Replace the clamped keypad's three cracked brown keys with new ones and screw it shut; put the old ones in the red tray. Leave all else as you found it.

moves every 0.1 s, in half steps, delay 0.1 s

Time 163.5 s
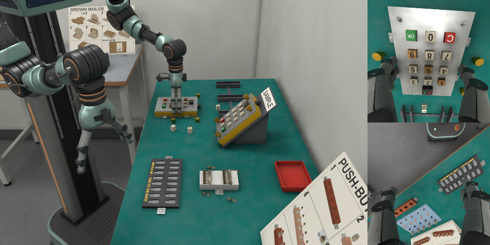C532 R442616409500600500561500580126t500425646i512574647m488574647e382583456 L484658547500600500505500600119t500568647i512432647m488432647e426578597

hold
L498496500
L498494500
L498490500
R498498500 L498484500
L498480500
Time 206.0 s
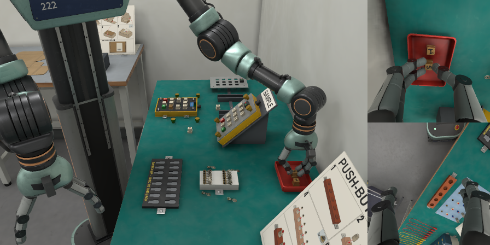C532 R432616356500600500586500552126t500425646i512574647m488574647e393583421 L574658433500600500400500501010t500515645i512487646m488487647e519571483

hold
hold
hold
Lt500498499i500501500m500502499
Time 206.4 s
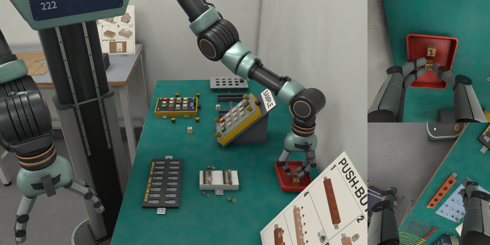C532 R432616356500600500586500552126t500425646i512574647m488574647e393583421 L574659433500600500400500501010t500515645i512487646m488487647e519571482

Lt500501500i500501500m500501500
Lt500502500i500498500m500498500
Lt500503500i500497500m500497500
Lm500497500
Lm500497500
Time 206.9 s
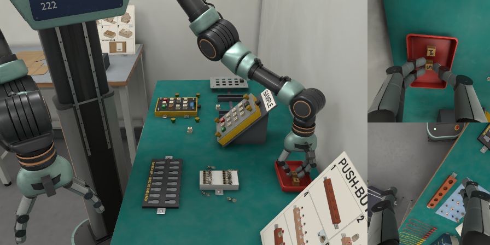C532 R432616356500600500586500552126t500425646i512574647m488574647e393583421 L574659433500600500400500501015t500517645i512485646m488485647e519571482

Lt500501500i500498500
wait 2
L498494500
L498488500
L497482503
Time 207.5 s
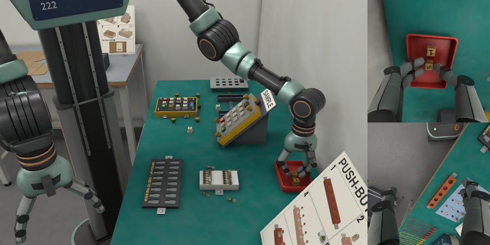C532 R432616356500600500586500552126t500425646i512574647m488574647e393583421 L574659433500600500400500501018t500518645i512483646m488483647e519571482

L497474503
L498460500500502500500
L495446505500506500500
L489434515500510500500
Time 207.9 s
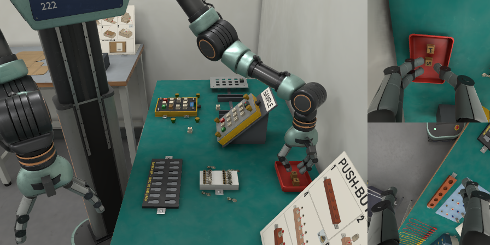C532 R432616356500600500586500552126t500425646i512574647m488574647e393583421 L574654433500600500400500502018t500518645i512483646m488483647e518572485

L479426525500516500500
L469424538502526500500
L461424548500532500500
L460422552500532502500
